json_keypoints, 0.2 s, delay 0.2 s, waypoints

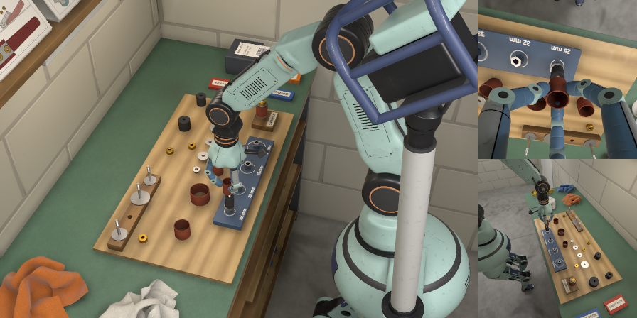R 377 -34 142, -1 0 -100, 33 94 -1, 23, tips 0 -19 145, 17 10 145, -17 10 145. Base. Camera 47 1005 1268, 20 -69 -69, -96 -28 0
{"arm": {"points": [378.3, -33.4, 262.3, 369.7, -54.2, 142.4, 384.3, -13.3, 142.2], "thumb": [0.0, -19.3, 145.4], "index": [17.4, 9.7, 145.2], "middle": [-17.3, 9.7, 145.5]}, "base": [0.0, 0.0, 0.000]}

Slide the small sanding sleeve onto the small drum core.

{"arm": {"points": [374.8, -35.1, 236.1, 368.9, -48.0, 116.0, 379.1, -20.1, 116.1], "thumb": [0.0, -9.1, 141.0], "index": [3.3, 2.0, 138.0], "middle": [-2.9, 1.6, 138.1]}, "base": [-0.7, -0.1, 0.000]}
